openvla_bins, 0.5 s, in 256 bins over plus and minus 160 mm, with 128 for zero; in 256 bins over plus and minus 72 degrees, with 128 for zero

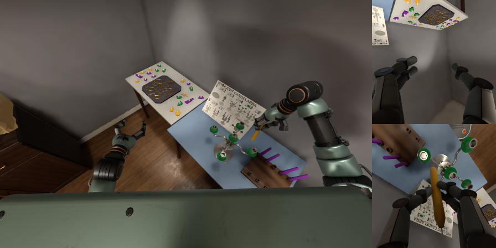R 372 15 613, -8 50 86, -100 -6 -6, 6, tips 0 -10 144, 12 13 146, -12 12 146. L -252 -2 602, 6 -68 73, -98 -18 -9, 68, tips 0 43 146, 12 -41 147, -12 -42 147. Base. Camera 1683, 0 -54 -84

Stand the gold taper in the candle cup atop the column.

63 113 144 153 94 78 0 128 128 128 128 128 128 128 128 128 127 128 128 128 128 128 137 128 128 128 128 128 128 128 128 128 128 128 128
